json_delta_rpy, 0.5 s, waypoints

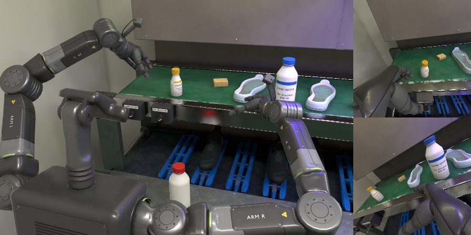R 548 -304 356, 26 87 -41, 96 -29 -1, 96, tips 15 -12 123, 21 106 124, 4 106 125, -13 107 122, -28 104 102. L 573 39 448, 14 -46 -88, -95 -30 0, 74, tips 15 -2 124, 21 -92 126, 4 -92 125, -12 -92 122, -27 -92 108. Camera -506 -449 854, 84 30 -45, 32 -95 -4

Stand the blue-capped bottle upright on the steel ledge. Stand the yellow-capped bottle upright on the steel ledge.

{"right": {"position": {"x": 38.9, "y": -108.1, "z": 56.7}, "rotation": {"roll": 0.4, "pitch": -0.4, "yaw": -17.4}, "thumb": {"thumb_x": -0.1, "thumb_y": -0.7, "thumb_z": -0.2}, "index": {"index_x": -0.1, "index_y": -0.4, "index_z": 0.2}, "middle": {"middle_x": 0.0, "middle_y": -0.5, "middle_z": -0.1}, "little": {"little_x": 0.1, "little_y": 0.0, "little_z": 0.1}}, "left": {"position": {"x": 40.3, "y": 15.1, "z": -23.8}, "rotation": {"roll": -17.6, "pitch": -5.6, "yaw": 12.3}, "thumb": {"thumb_x": 0.1, "thumb_y": 0.7, "thumb_z": -0.1}, "index": {"index_x": 0.0, "index_y": -0.3, "index_z": -0.6}, "middle": {"middle_x": -0.3, "middle_y": -0.4, "middle_z": 0.0}, "ring": {"ring_x": 0.0, "ring_y": 0.2, "ring_z": 0.0}, "little": {"little_x": -0.8, "little_y": -2.5, "little_z": -0.7}}}
